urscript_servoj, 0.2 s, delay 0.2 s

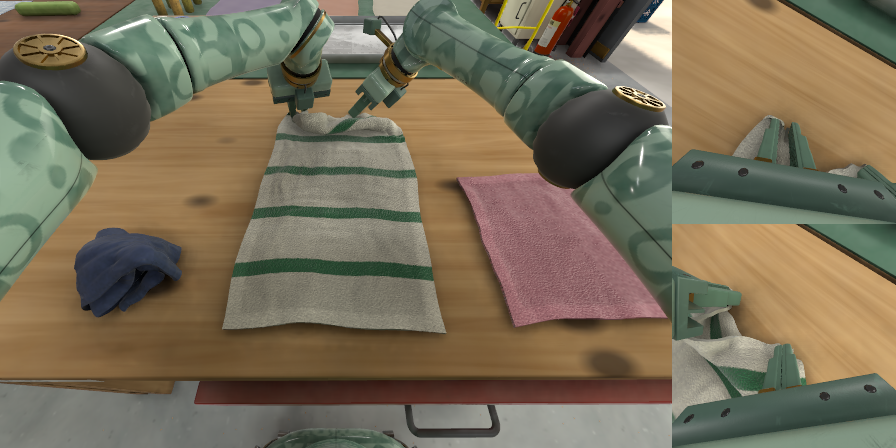R joints 106 7 -81 33 122 -73 -16, 789 -43 819, 30 50 -81, 85 -53 -1, 0. L joints 116 0 -106 42 -126 84 -140, 786 85 821, 46 17 -87, 31 -95 -3, 15. Torso joints 127. Base. Head 0 54. Camera 242 0 1146, 58 0 -81, 0 -100 0
servoj([1.8562, 0.1165, -1.4180, 0.5832, 2.1303, -1.2681, -0.2862]) # right
rq_move(255) # right
servoj([2.0217, 0.0018, -1.8415, 0.7375, -2.2027, 1.4648, -2.4398]) # left
rq_move(220) # left
set_torso([0.127])
set_base([0.000, 0.000, 0.0000])
set_head([0.0012, 0.9512])

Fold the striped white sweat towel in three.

servoj([1.8548, 0.1142, -1.4237, 0.5866, 2.1258, -1.2729, -0.2748]) # right
rq_move(246) # right
servoj([2.0095, 0.0089, -1.8381, 0.7371, -2.1970, 1.4541, -2.4391]) # left
rq_move(238) # left
set_torso([0.126])
set_base([0.000, 0.000, -0.0004])
set_head([0.0024, 0.9512])
